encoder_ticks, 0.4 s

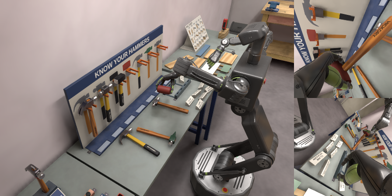R joints 46 99 -62 113 129 -51 -100, 356 -374 200, 35 0 -94, 0 100 0, 17, tips 15 25 124, 16 69 125, 6 44 75, -10 40 66, -21 39 60. L joints 111 14 -123 102 66 -95 75, 500 161 246, -9 68 -73, -100 -7 5, 72, tips 15 -1 126, 22 -76 125, 4 -101 126, -13 -98 122, -28 -103 103. Torso joints 445. Base. Camera -79 1291 1186, 43 -66 -62, -85 -53 -2
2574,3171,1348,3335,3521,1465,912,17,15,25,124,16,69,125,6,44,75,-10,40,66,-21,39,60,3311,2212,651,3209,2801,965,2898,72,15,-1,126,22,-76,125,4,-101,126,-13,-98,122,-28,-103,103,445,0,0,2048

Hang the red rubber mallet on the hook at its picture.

2573,3171,1347,3335,3521,1466,911,17,15,25,124,15,69,125,6,43,75,-10,40,65,-21,39,60,3361,2222,616,3251,2715,1031,2751,57,17,-26,127,20,-66,123,5,-86,126,-12,-91,123,-28,-104,103,445,0,0,2048
